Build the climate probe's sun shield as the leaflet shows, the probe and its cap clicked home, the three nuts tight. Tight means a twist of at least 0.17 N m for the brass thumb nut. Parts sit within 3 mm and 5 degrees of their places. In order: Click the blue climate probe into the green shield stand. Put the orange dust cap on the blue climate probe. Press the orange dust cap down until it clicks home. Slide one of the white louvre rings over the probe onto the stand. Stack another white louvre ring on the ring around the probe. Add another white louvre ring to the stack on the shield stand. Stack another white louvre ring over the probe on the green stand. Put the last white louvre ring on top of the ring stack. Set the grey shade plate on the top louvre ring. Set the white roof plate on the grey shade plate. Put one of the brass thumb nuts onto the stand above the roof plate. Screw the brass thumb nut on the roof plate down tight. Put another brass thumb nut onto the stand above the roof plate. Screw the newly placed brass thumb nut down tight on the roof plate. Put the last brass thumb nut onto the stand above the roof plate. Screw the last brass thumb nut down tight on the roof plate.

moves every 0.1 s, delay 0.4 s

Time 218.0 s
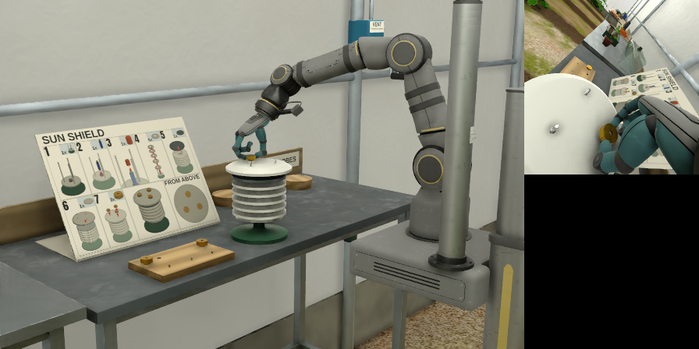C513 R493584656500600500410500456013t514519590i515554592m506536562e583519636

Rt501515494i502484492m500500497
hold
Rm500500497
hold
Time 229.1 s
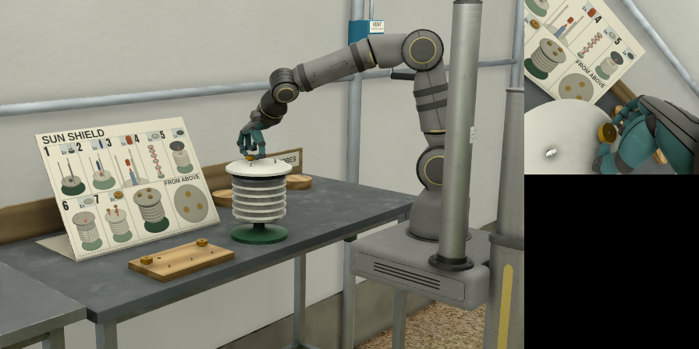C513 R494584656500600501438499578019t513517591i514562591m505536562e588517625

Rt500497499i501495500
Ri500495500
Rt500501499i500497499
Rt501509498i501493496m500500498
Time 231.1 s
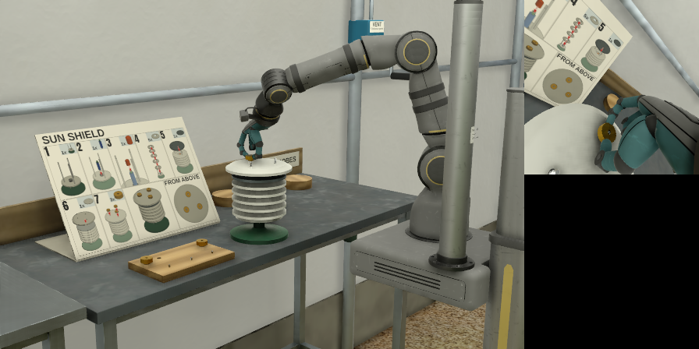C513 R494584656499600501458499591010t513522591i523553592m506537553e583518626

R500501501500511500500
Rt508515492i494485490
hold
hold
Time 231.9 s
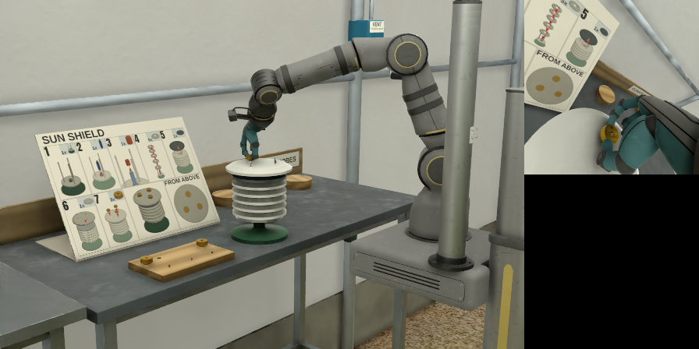C513 R493584656499600501478499597010t513524591i517555592m506538553e579519626

R498500501500487500500t501506497i497492496
Rt499500500i499500500
Rt498499500i500501500
Rt499498500i501502500
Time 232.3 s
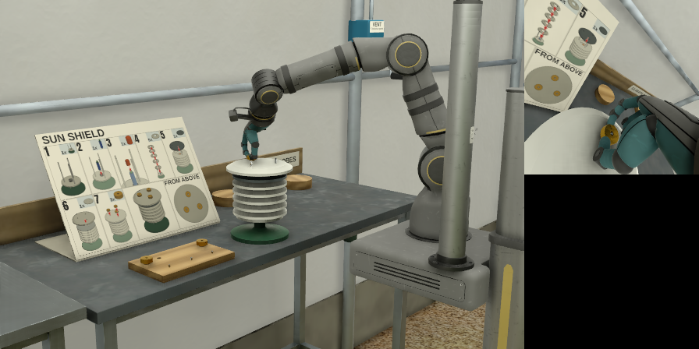C513 R494584656499600501475498597010t517523591i521554592m506538553e580519626

Rt499497500i501503500
Rt499496500i500505500m500500501
Rt499495500i497506500m500499505
Rt499497500i496504500m500500505
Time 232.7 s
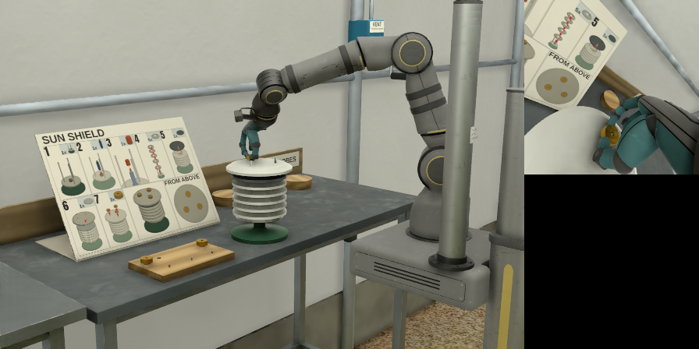C513 R493584656499600501466498594012t516522591i520555592m506538553e581518626

Rm500500505
Ri497501499m500500505
hold
Rt499500500m500500503
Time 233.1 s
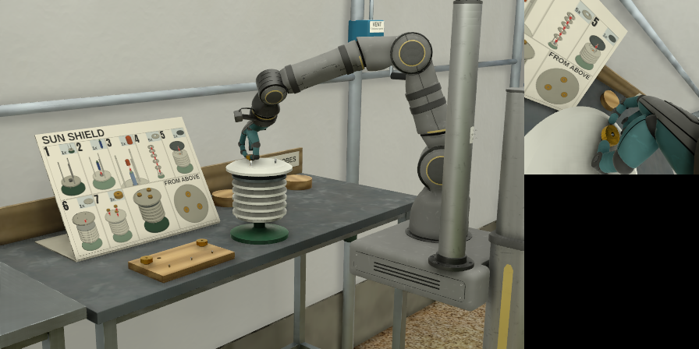C513 R493584656499600501466498594018t515517591i518561592m506537556e581518626

Ri499500500
hold
hold
R500500501499476500500
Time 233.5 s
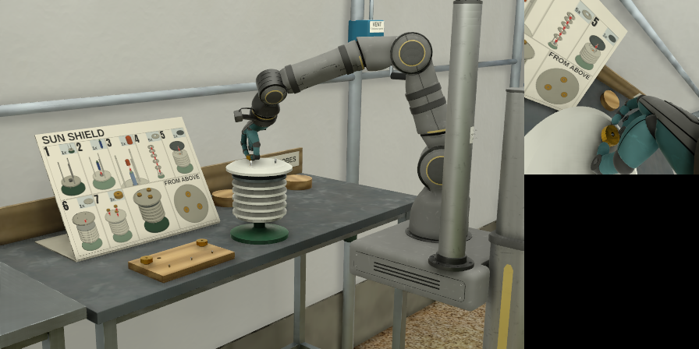C513 R493584656499600501466498594020t514517591i514562591m506537562e581518626

R499500501499454499500
R500499502500443499500
R500498502500447500500
R499498502500456501500
R499498502500473501500
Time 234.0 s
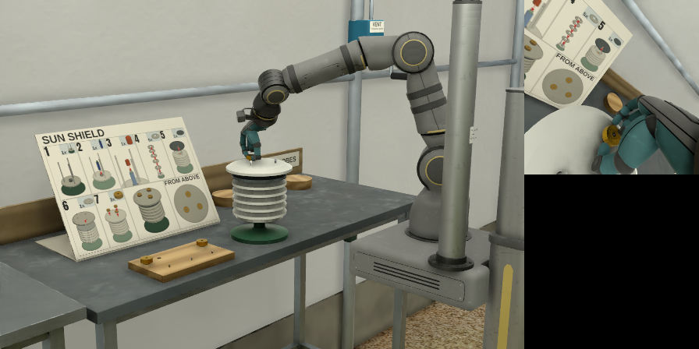C513 R493584656500600500444500583020t514517591i514562592m506537562e586517626

R499499502501488501500
hold
hold
hold
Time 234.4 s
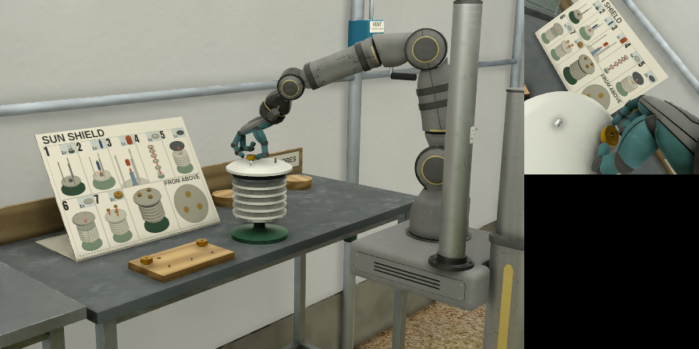C513 R493584656500600500408500540020t514517591i514562592m506537562e591516626

R502500501
R504501502t501503500i500497500
Rt501506500i500495500
Ri500495500
Ri500495500
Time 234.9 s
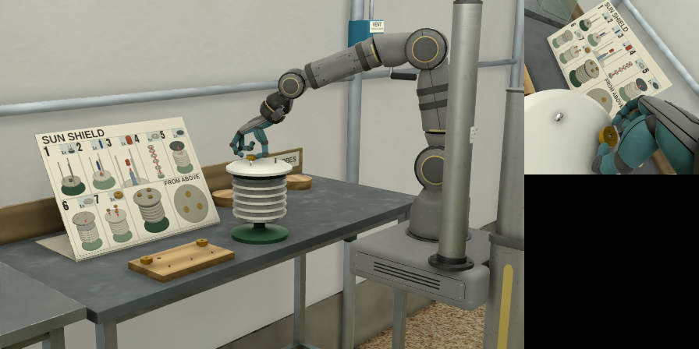C513 R493584656499600501407499538020t514517591i514562592m506537562e591516626

Rt500497499i501495500
Ri501495500
Rt500503498i501495498m500500499
Rt501511497i502491495m500500497
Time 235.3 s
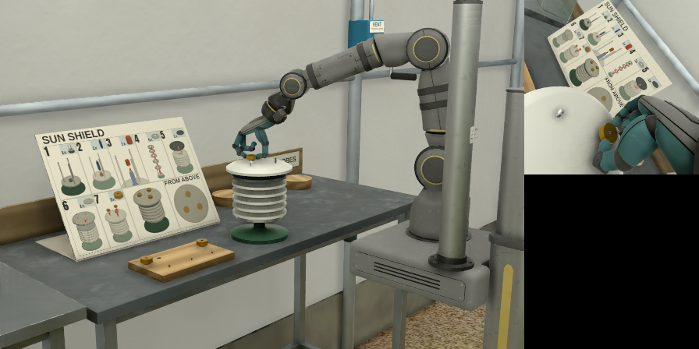C513 R494584657499600501407499538012t514521591i514556592m506537562e591516626

R501500500t501515495i502487492
Rm500500497
Rt501515494i503485492m500500497
Rt502515494
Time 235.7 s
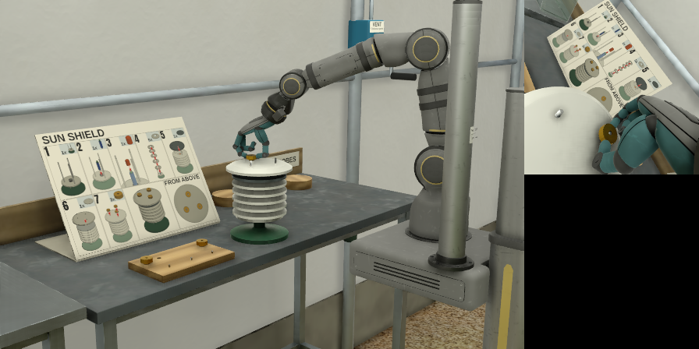C513 R494584657499600501407499538011t514521590i515554592m506537561e591516626

Ri503484491m500500497
hold
hold
Rm500500498
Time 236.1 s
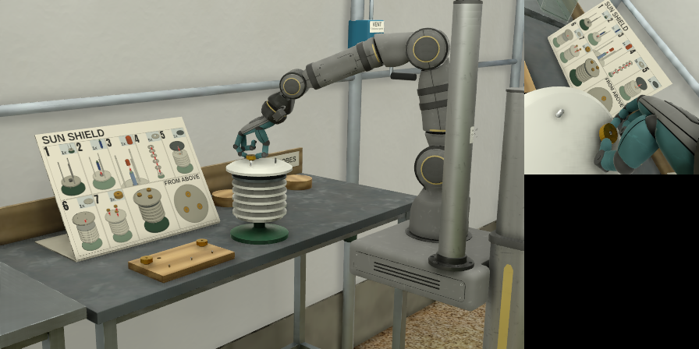C513 R494584657499600501407499538011t514523590i514555592m506537557e591516626

R500500499500500500500
R500500499500505500500
R500500500500511500500m500501498
R500501500499516500500
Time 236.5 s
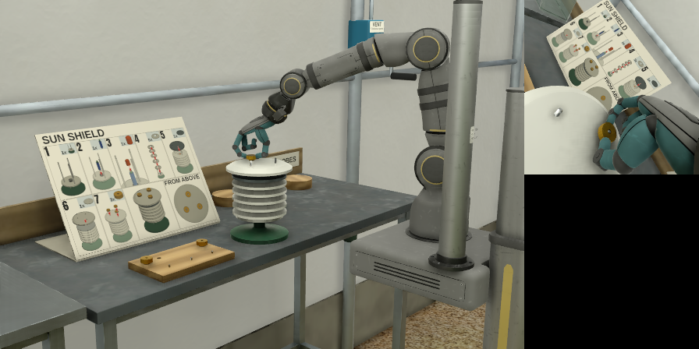C513 R494584657499600501408499538010t516523590i522554592m506537555e591516626

R500500500500517500500
R500500500500512500500t504514493
hold
hold
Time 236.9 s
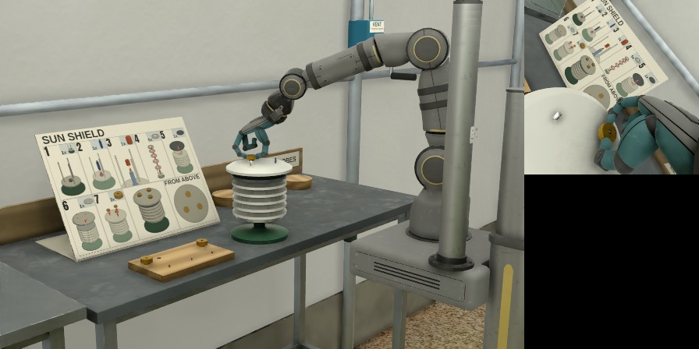C513 R494584657500600501413499549010t514523591i523553592m506538553e591516626

Rt507514493i495484490
hold
hold
Ri501484491
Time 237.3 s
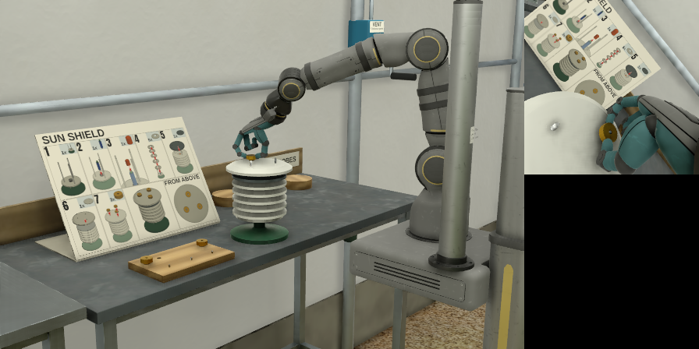C513 R494584657500600501418499557009t512524590i523553592m506538552e591516625

hold
hold
R500500502500502500500
R500500502500507500500
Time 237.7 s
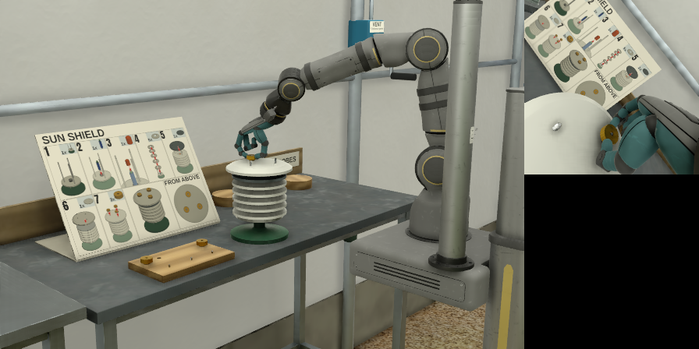C513 R494584656500600501418499557011t513523591i515555593m506538552e591516625

R500500501500512501500
R500500501500511501500
hold
hold
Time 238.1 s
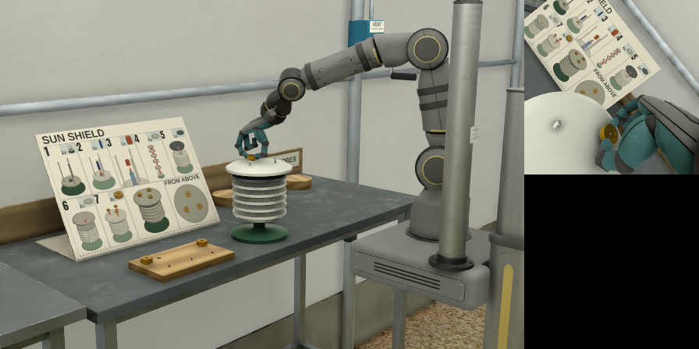C513 R494584657500600501420499560011t513523591i515555593m506538552e591516625

hold
Rt508515493
hold
hold
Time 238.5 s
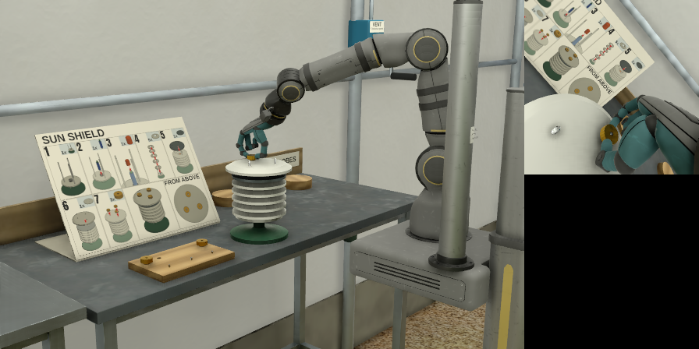C513 R494584657499600501425498566011t513523591i515555593m506538552e590516625

R500500501500507500500
R500500501500511500500
R500500501500511500500
hold
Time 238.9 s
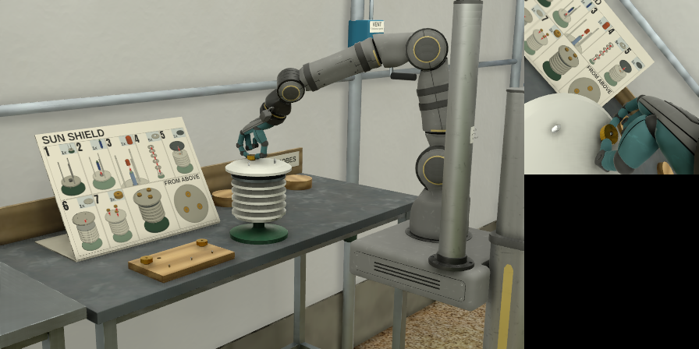C513 R494584657499600501425498566011t514523591i515555593m506538552e590516625

hold
hold
R500500501500499499500
R500500501500493499500
